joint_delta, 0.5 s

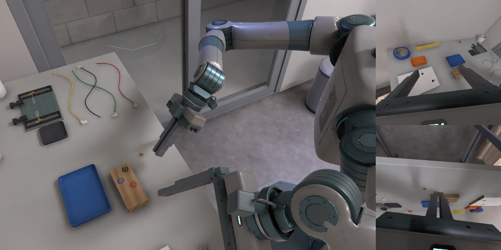R joints 77 9 -80 113 -132 74 -119, 560 199 55, 41 55 -73, -70 70 13, 7. L joints 68 115 -38 142 88 -65 -108, 408 503 265, 75 9 -66, 41 -85 34, 128. Torso joints 602. Camera 323 690 762, 19 -64 -74, -96 -29 0

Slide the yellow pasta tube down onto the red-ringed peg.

R434463660419595535804499 L499499502499502499500500 T499
